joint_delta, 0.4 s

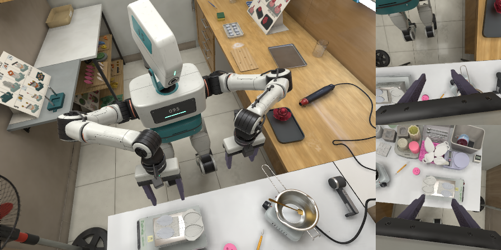R joints 136 22 -110 82 -62 89 61, 514 -119 279, 26 -3 -96, -14 -99 0, 86. L joints 121 35 -94 89 116 -105 55, 453 178 237, -1 0 -100, 1 100 0, 82. Torso joints 203. Base. Camera 772 -37 990, -60 8 -80, 29 95 -12

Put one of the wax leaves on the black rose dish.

R501499500500500501501500 L501502501503500501501500 B523498401
